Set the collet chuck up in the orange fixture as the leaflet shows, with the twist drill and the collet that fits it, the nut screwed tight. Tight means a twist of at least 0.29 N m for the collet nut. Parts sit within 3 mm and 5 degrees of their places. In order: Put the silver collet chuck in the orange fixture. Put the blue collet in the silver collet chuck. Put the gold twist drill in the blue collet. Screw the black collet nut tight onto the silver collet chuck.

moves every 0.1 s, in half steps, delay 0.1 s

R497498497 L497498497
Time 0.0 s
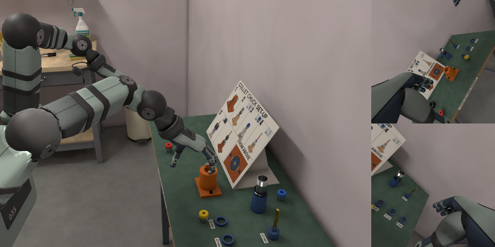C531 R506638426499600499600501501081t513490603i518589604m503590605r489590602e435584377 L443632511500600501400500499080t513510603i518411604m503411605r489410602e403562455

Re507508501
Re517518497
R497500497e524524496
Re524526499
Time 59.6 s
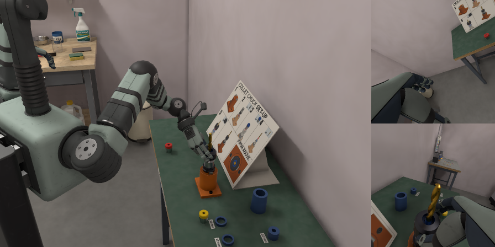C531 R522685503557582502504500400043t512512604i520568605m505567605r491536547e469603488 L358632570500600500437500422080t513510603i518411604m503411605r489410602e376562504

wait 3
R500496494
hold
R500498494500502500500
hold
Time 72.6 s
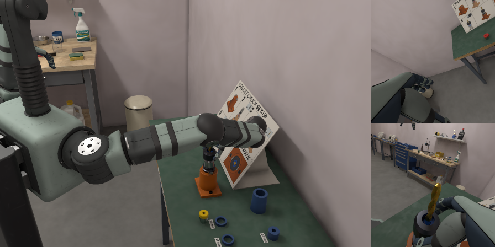C531 R524685503448582475457500590053t513507604i520572605m505573605r491534556e516623444 L359632570499600501437500422080t513510603i518411604m503411605r489410602e376562504

Rt499505500i500495500m500495500
Rt499500500i500495500m500495500
Rt500503500i500499500m500499500
Rt501511499i499495499m500496499r500500498
Rt502520497i499492499m500493498
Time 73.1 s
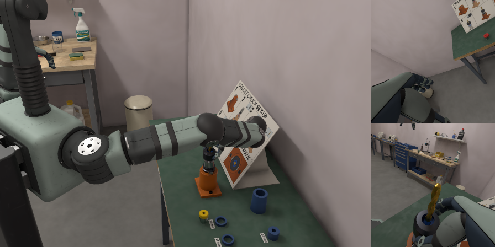C531 R524684504448582475457500590046t512509604i520568605m505567605r491534555e516623444 L359632570499600500437500422080t513510603i518411604m503411605r489410602e376562504

R497498497500502500500t502522497i499491499m500492498r500500497
R497498497500510500500t502522497i499489499m500490498
R497498497500522500500r500500498
R497498497500538500500t502521496r500500498
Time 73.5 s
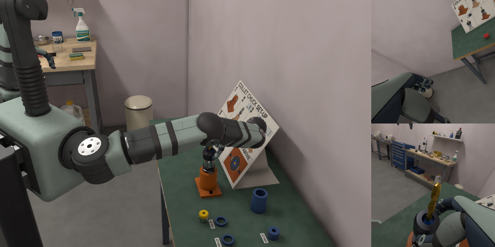C531 R524684503447582478461500592043t512511604i520567605m506567605r491534552e516622444 L359632570499600501437500422080t513510603i518411604m503411605r489410602e376562504

R496498496500556500500r500500498
R497498494500576500500
R497498491500588500500r500501498
R496498490501592499500e475426443
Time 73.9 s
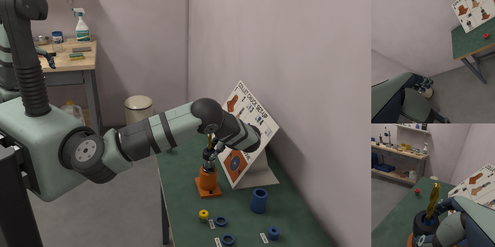C531 R524684503442581504507500600043t512510604i520566605m506566605r491534550e514608437 L359632570499600501437500422080t513510603i518411604m503411605r489410602e376562504

R494500491501594499500e473438448
R492500494500592500500m499492498r500501498e473448464
R492500497500592500500
R492500497499594499500
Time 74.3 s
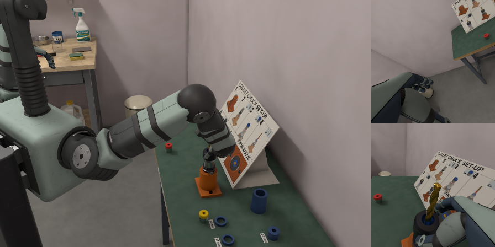C531 R524685502458581540569501573043t512511604i520567606m505566605r491535548e508594426 L359632570499600501437500422080t513510603i518411604m503411605r489410602e376562504

R490500499499588499500
R492500500500572500500e464468566
R493500501500562500500
R493500501500558500500
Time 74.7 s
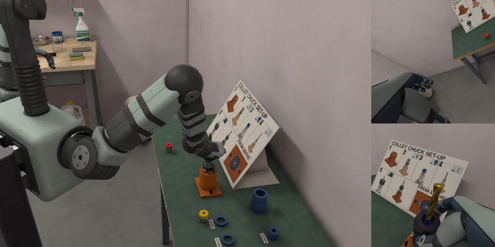C531 R523685502487582556598501521043t512511604i520567606m505566605r491536547e501585434 L359632570499600500437500422080t513510603i518411604m503411605r489410602e376562504

R491500503500558500500
R491500506500556500500e430502617
R491500506501558499500e444516597
R491500506501572499500e441528594
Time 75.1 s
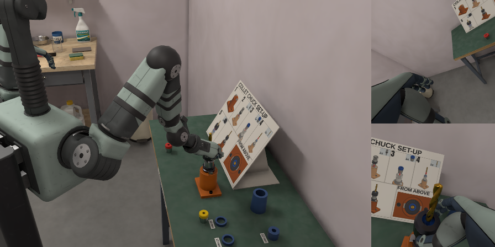C531 R523685502511582556598501480043t511511604i520567606m505567605r491536547e488582457 L358632570499600501437500422080t513510603i518411604m503411605r489410602e376562504

R491500506500586500500
R491498508500594500500t505522496m500491498
R491500508501596499500
R493500507501596499500
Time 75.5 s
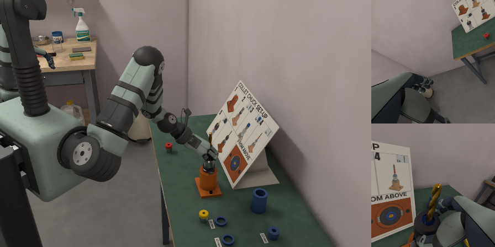C531 R523685502545582535562500421043t511511604i519567606m505567605r491536547e474590478 L358632570500600500437500422080t513510603i518411604m503411605r489410602e376562504

R493500507501594501500
R493500504501580501500
R493502504501558501500e477554539
R494500503501534501500e474532525
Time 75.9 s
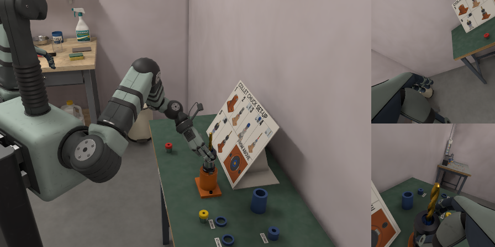C531 R522685502557582507513499401043t512511604i519567606m505567605r491536547e472600486 L359632571499600500437500422080t513510603i518411604m503411605r489410602e376562504

hold
hold
hold
R497500500501496501500t503517497i499491498m500492498
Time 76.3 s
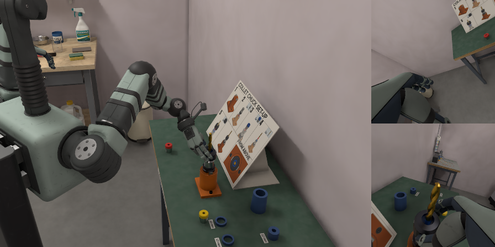C531 R522685503557582502504500400043t512512604i520567606m505567605r491536547e469604489 L358632570500600501437500422080t513510603i518411604m503411605r489410602e376562504

R499498499500490500500t501506500i500496500m500497500
R499498496500478500500t500499500i500499500m500499500
R499498496500462500500t499499500i500500501m500501500
R501498493501436501500t499499500i500501500
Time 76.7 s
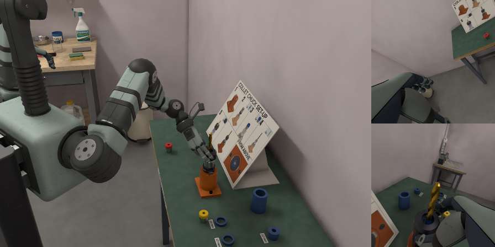C531 R522685503556582511520499402046t513510605i520569606m505568606r491536547e469599486 L358632570500600500437500422080t513510603i518411604m503411605r489410602e376562504

R506500492501416501500m500501500
R506500492500408500500t500497500i500501500m500502500
R506500494500404500500t500494500i500505500m500505500r500499502
R507500496501406501500t500495500i500505500m501506500r500499504
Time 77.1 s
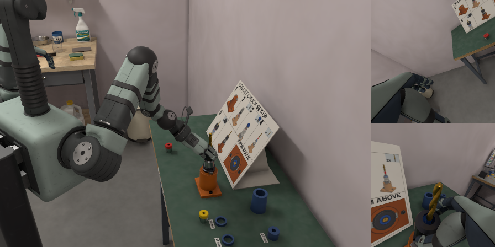C531 R522685502541582539570500429050t512509605i520571606m505571606r491536547e471589479 L358632570500600500437500422080t513510603i518411604m503411605r489410602e376562504

R509500494503410500500m501504500r500499504
R509498494501422499500i500500499m501500500r500499505
R509498494501434499500r500499504e578486400
R509498494500442500500e579498389
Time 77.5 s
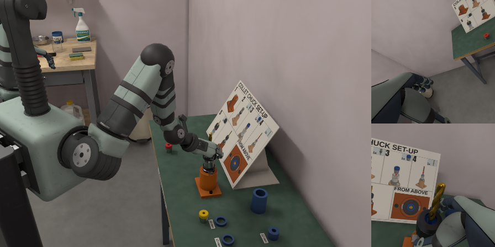C531 R523685503509582556598501483058t512505605i520575605m506575606r491534553e483582463 L358632570500600500437500422080t513510603i518411604m503411605r489410602e376562504

R507498496500444500500r500500502e581512377
R507498499500442500500
R508498500500440500500
R510500501500434500500
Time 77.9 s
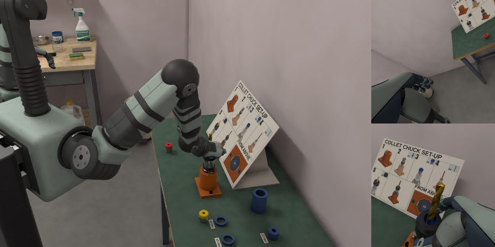C531 R523685502482582554595501530057t512504605i520574605m506574606r491534555e501585433 L359632570500600501437500422080t513510603i518411604m503411605r489410602e376562504

R508500503500422500500
R507500504500408500500
R507498504500402500500
R506498503500404500500
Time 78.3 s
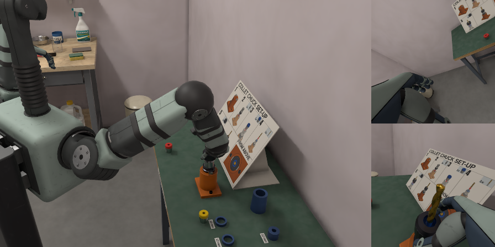C531 R524685503457582538566500575057t512504605i520574605m506574606r491534555e507592426 L359632570500600501437500422080t513510603i518411604m503411605r489410602e376562504

R503498506500404500500
R499498507500404500500
R496498507500404500500
R496500504499414501500
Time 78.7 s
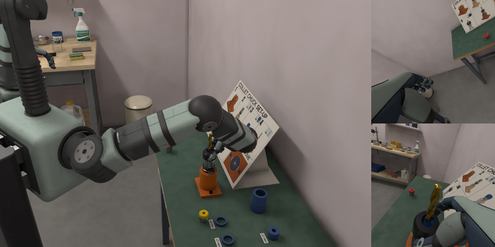C531 R524684504443582501501500600057t512504605i520574605m506574606r491534555e513605434 L359632570499600501437500422080t513510603i518411604m503411605r489410602e376562504

R497500503499432501500
R497498500500456500500
R496496496500478500500
hold
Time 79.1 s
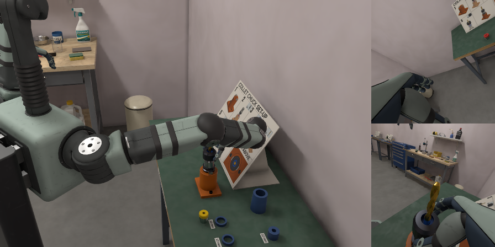C531 R524685504448582476457499590057t512504605i520574605m506574606r491534555e516623444 L359632570499600500437500422080t513510603i518411604m503411605r489410602e376562504

R496498499
hold
hold
Rt500502500i500496501m500497500
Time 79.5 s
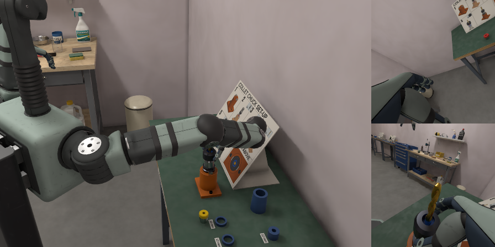C531 R524685503448582475457500590057t512504605i520574605m506574606r491534555e516624444 L359632570500600501437500422080t513510603i518411604m503411605r489410602e376562504

Rt500506500i500494501m500494500
Rt500509500i500494500
Rt500504500m500495500
Rt500498500i500496500m500495500
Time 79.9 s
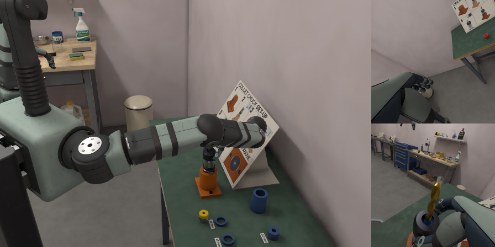C531 R524685504448581475457500590047t512509605i520569605m506569606r491534555e516624445 L359632570499600501437500422080t513510603i518411604m503411605r489410602e376562504

Rt501504500i500497500m500497499
Rt501513499i500494500m499495499r500500498
Rt502522497i499492499m499492498
R497498497500502500500i499491499r500500497
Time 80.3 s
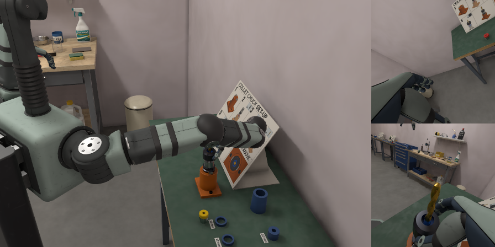C531 R524685504448581475457500590044t512510605i520567606m505567605r491534554e516624445 L359632570499600501437500422080t513510603i518411604m503411605r489410602e376562504

R497498497500510500500t502522496i499489498m500490497
R497498497500522500500r500500498
R499498496501536499500m500490498r500500498
R497498494501552499500r500500498
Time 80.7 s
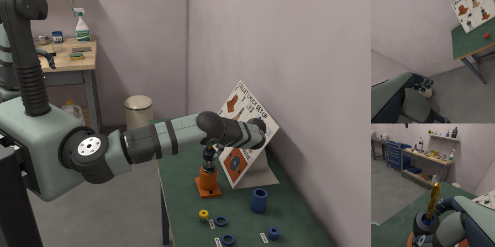C531 R524685504445581481467500594043t512510605i520566605m505566605r491534552e516621443 L359632570499600501437500422080t513510603i518411604m503411605r489410602e376562504

R497498494500574500500
R497498491500588500500r500501498
R496498490500592500500e472420446
R494500491500592500500e472436449
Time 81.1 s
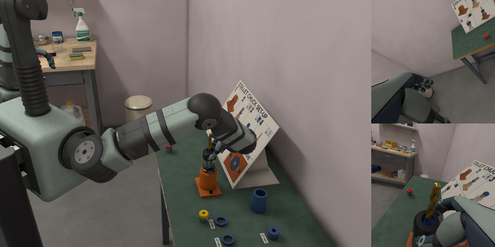C531 R524685503445581517530500595043t512510604i520566605m505566605r491535549e511600432 L359632570499600501437500422080t513510603i518411604m503411605r489410602e376562504

R493500493500594500500r500501498
R492500494499594499500
R490500496499594499500
R490500499500588500500
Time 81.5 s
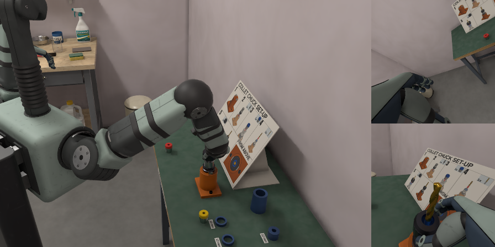C531 R524685502465582545580501560043t512510604i520566605m505566605r491536548e506591427 L359632570499600501437500422080t513510603i518411604m503411605r489410602e376562504

R490500499500572500500e466468562
R490500501501560499500e460474582
R491500503500556500500e444478606
R491498503500556500500
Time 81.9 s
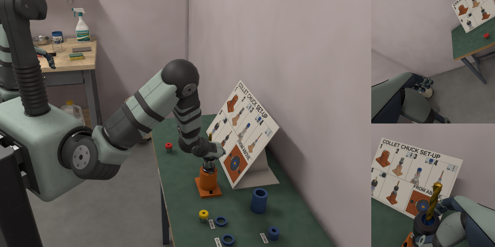C531 R523685502492582557599501513043t512510604i520566605m505566605r491536547e498584438 L359632570499600501437500422080t513510603i518411604m503411605r489410602e376562504

R490498504500558500500
R491498506501558499500
R490498507501568499500
R490500507500582500500
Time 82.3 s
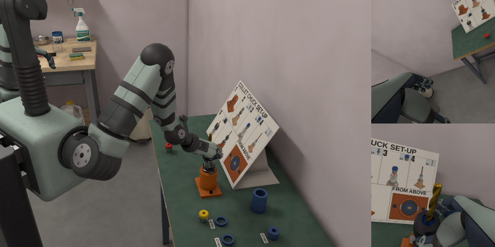C531 R523685502520582553593500464043t511510604i520566605m505566605r491536547e479583467 L359632570499600500437500422080t513510603i518411604m503411605r489410602e376562504

R490500507501574499500t505522496r500501499
R491500506501552499500
R494500503501538501500
R496500501501532501500
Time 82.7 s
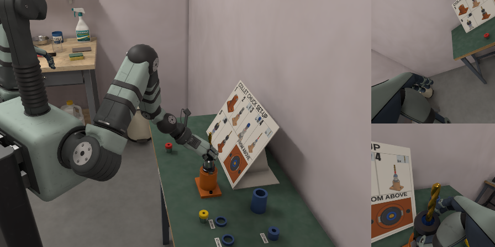C531 R523685502540582541572499431043t511511604i520566605m505566605r491537547e472587476 L358632571500600500437500422080t513510603i518411604m503411605r489410602e376562504

R494500503501532501500
R494500503500532500500
R494500506500550500500
R494500506501574501500
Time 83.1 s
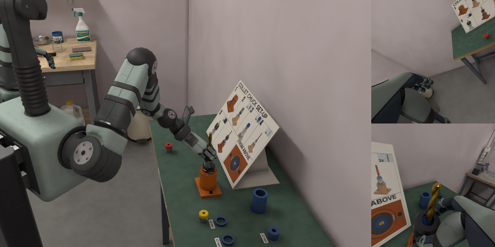C531 R523685502549582530553499415043t511511604i520566605m505566605r491537546e470591480 L358632570500600501437500422080t513510603i518411604m503411605r489410602e376562504

R493500507501576501500
R494500506501562501500
R496500504501538501500
hold
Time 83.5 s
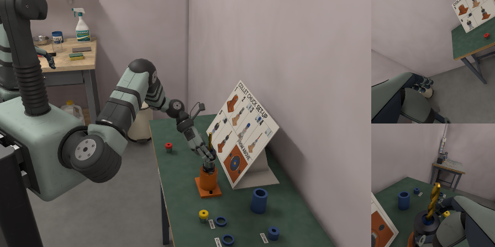C531 R522685503557582504507500400043t511511604i520567605m505567605r491537546e469602488 L359632571499600500437500422080t513510603i518411604m503411605r489410602e376562504

hold
Rt506521496
Rt505519497i498490499m500490498
R497498500500498500500t502509499i499495499m500496499
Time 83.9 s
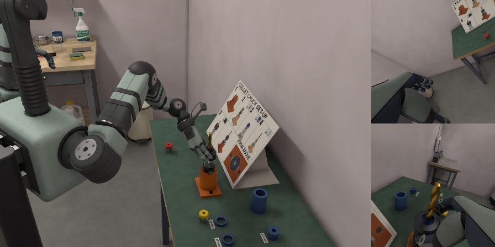C531 R522685503557582502504500400043t512511604i520567605m505567605r491537546e468604489 L358632570500600501437500422080t513510603i518411604m503411605r489410602e376562504

R497498500500494500500t499500500i500499500m499500500
R497498497501482501500t499499500i501500500m500501500
R499500496501468501500t499499500i501500500
R501500493500444500500t499499500i501500500m501501500
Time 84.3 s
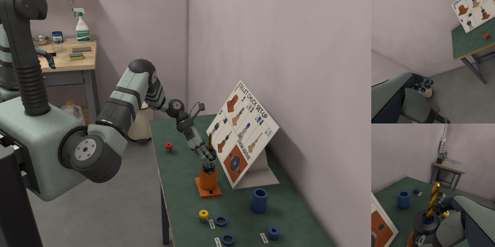C531 R522685503556582510517500402047t512510604i520570605m505569606r491537546e469600486 L358632570500600500437500422080t513510603i518411604m503411605r489410602e376562504

R506500492500420500500t500498500i500501500m500501500
R506498492500408500500t500494500i499504500m500505500r500499501
R506500492500404500500t501495500i499505500m500505500r500498505
R507500493501406501500m500505499r500498506
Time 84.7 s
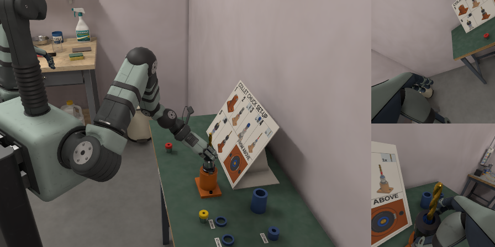C531 R522685502543582537566499425053t511507605i520573605m505572606r491536547e470590480 L358632570500600500437500422080t513510603i518411604m503411605r489410602e376562504

R509500494501410501500t501499500i500501500m500501500r500498506
R509498494500420500500i500499500r500499504e566472421
R509498494501434499500r500500503e571482413
R507498496501442499500m500499500e580492399
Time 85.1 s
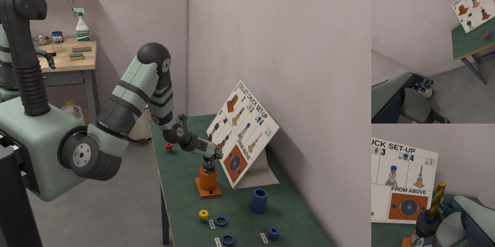C531 R523685502512583555598501478057t512505605i520574605m505575605r491534554e481582465 L359632570500600500437500422080t513510603i518411604m503411605r489410602e376562504

R507500496500444500500
R509498497500442500500
R510498499500440500500
R508498500500438500500
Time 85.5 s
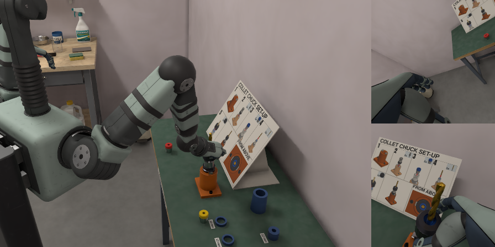C531 R523685502488582556598501520057t512505605i520574605m505574605r491534555e497583442 L359632570500600500437500422080t513510603i518411604m503411605r489410602e376562504

R507500501500426500500
R507500504500412500500
R507500504500404500500
R504498504500402500500
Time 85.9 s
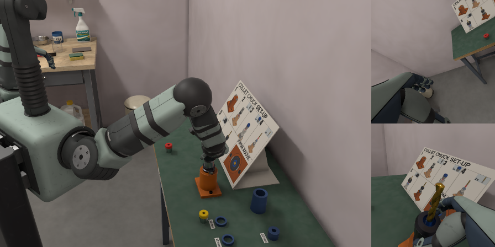C531 R524685503460582541571500570057t512505605i520574605m505574605r491534555e506591427 L359632570500600501437500422080t513510603i518411604m503411605r489410602e376562504

R503498506500404500500
R501498507500404500500
R499498507499404501500
R494498506499408501500
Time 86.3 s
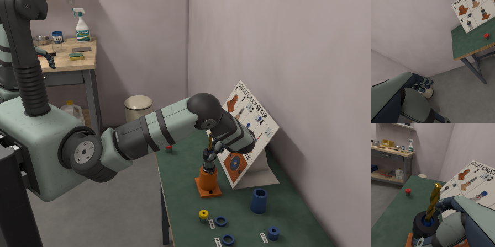C531 R524685503443582505507500600057t512505605i520574605m505574605r491534555e513603434 L359632570499600501437500422080t513510603i518411604m503411605r489410602e376562504

R494500503500424500500
R497500500500444500500
R497498497500470500500
hold
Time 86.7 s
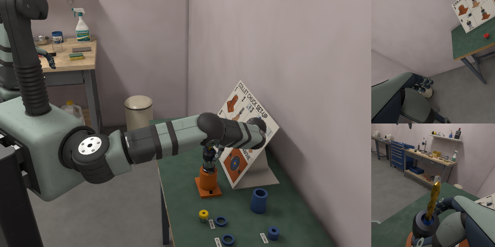C531 R524685504448582475457499590057t512505605i520574605m505574605r491534555e516624444 L359632570499600500437500422080t513510603i518411604m503411605r489410602e376562504

hold
hold
R497498500t500501500i500498500m500499500
Rt500505500i500495500m500495500
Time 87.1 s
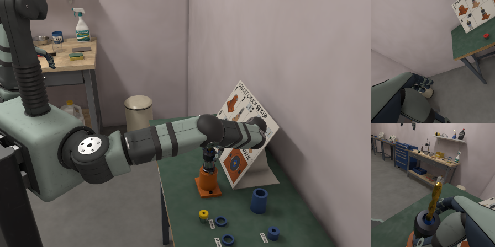C531 R524685503448582475456499590057t512505605i520574605m505574605r491534555e516624445 L359632570500600501437500422080t513510603i518411604m503411605r489410602e376562504

Rt500508500i500495500
Rt500505500i500495500m500495500
Rt500499500i500495500m500495500
Rt501500500i500499500m500499500
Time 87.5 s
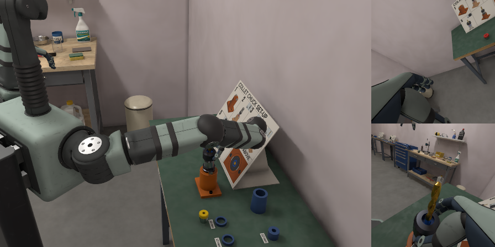C531 R524685503448582475457499590047t512509605i520569605m505569605r491534555e516624445 L359632570499600501437500422080t513510603i518411604m503411605r489410602e376562504

Rt501508499i500497500m500497499
Rt501517498i500494499m500494498r500500498
Rt501522497i499491499m500491498
R497498497499506499500t501520497i499491499r500500498
R497498497499516499500t502521497i499489499m500490498r500500498
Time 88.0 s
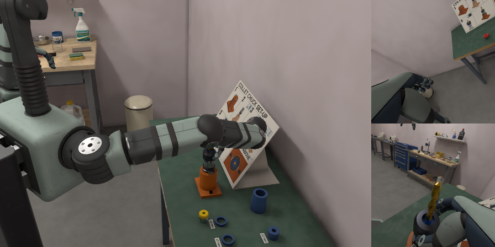C531 R524685503448582476458500591044t512511604i520568605m505567605r491534553e516624444 L359632570499600501437500422080t513510603i518411604m503411605r489410602e376562504

R497498497500530500500m500489498r500500498
R499498496501546501500r500500498
R497498494501566501500t502522496m500490498r500500498
R497498491500582500500
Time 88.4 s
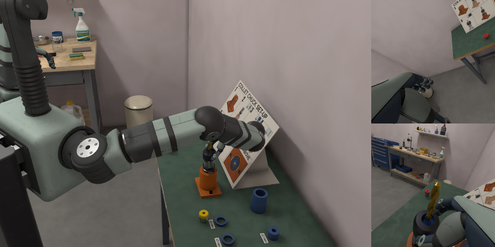C531 R524685503443581490483500598043t512510605i520566605m505566605r491534551e516616441 L359632570499600501437500422080t513510603i518411604m503411605r489410602e376562504

R497498491500592497500t502522496m500491498r500501498e472410449
R494500491500594497500e471426450
R493500493500594500500
R492500494500592500500t503522496r500501498
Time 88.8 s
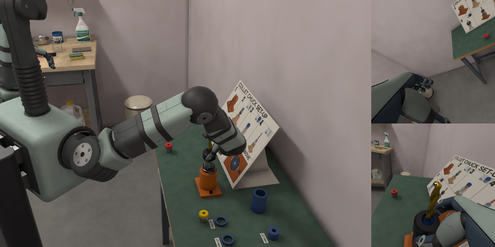C531 R524685502452582532556501583043t512510605i520566605m505566605r491535549e508595429 L359632570500600501437500422080t513510603i518411604m503411605r489410602e376562504

R490500496500594500500
R489500497500592500500
R490500499500578500500
R490500501500566500500e460472576
